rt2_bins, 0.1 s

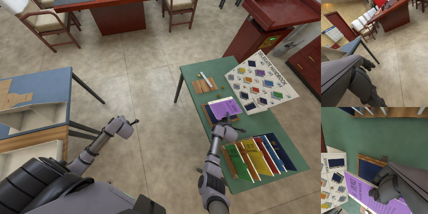R 671 -307 92, 98 18 -7, -2 -27 -96, 0, tips 16 37 124, 21 54 125, 5 51 125, -11 48 121, -28 47 109. L 290 339 75, 6 -1 -100, -31 -95 -1, 96, tips 15 12 123, 26 -105 124, 5 -106 125, -16 -106 122, -40 -102 103. Base. Camera 212 25 878, 35 17 -92, 43 -90 0

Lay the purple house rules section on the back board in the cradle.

0 127 128 127 128 128 128 255 128 128 128 128 128 128 128 128 128 128 128 128 128 128 128 128 128 128 128 128 128 0 128 128 128 128 128 128 128 128 128 128 128 128 128 128 128 128 128 128
